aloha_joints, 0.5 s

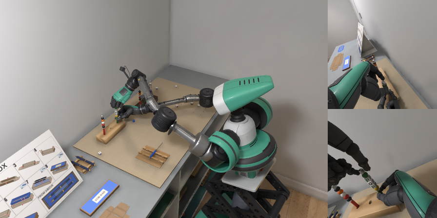R joints 107 -5 -93 53 43 -23 127, 719 260 75, 17 91 -37, 98 -18 1, 0, tips 16 37 125, 16 56 126, 6 45 63, -10 43 56, -22 42 51. L joints 137 21 -111 55 75 -100 122, 720 264 172, 39 1 -92, 2 -100 0, 9, tips 15 -30 124, 15 -64 125, 6 -43 74, -10 -40 66, -22 -39 60. Torso joints 123. Base. Camera -311 1120 1092, 51 -63 -58, -78 -63 1
[2.398, 0.367, -1.931, 0.956, 1.300, -1.741, 2.132, 0.09, 0.015, -0.030, 0.124, 0.015, -0.064, 0.125, 0.006, -0.043, 0.074, -0.010, -0.040, 0.066, -0.022, -0.039, 0.060, 1.870, -0.089, -1.618, 0.919, 0.758, -0.395, 2.223, 0.00, 0.016, 0.037, 0.125, 0.016, 0.056, 0.126, 0.006, 0.045, 0.063, -0.010, 0.043, 0.056, -0.022, 0.042, 0.051, 0.123, 0.000, 0.000, 0.000]

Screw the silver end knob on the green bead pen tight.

[2.419, 0.424, -1.934, 1.043, 1.300, -1.695, 2.111, 0.00, 0.015, -0.037, 0.124, 0.015, -0.057, 0.125, 0.006, -0.044, 0.074, -0.010, -0.040, 0.066, -0.021, -0.039, 0.060, 1.871, -0.089, -1.618, 0.920, 0.758, -0.395, 2.223, 0.00, 0.017, 0.055, 0.118, 0.019, 0.039, 0.119, 0.006, 0.045, 0.063, -0.010, 0.043, 0.056, -0.021, 0.042, 0.051, 0.123, 0.000, 0.000, 0.000]
